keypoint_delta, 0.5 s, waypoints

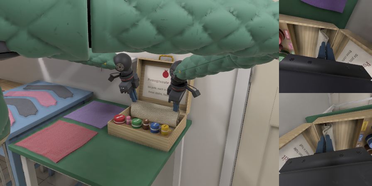R 172 459 985, 2 94 33, -44 31 -84, 6. L -21 458 1087, 26 94 20, 44 -30 84, 4. Base. Camera 1337, 0 37 93, 100 -1 0

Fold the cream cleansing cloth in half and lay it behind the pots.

R490527479494505491490504483 L489528478492507484496502491 B500500500
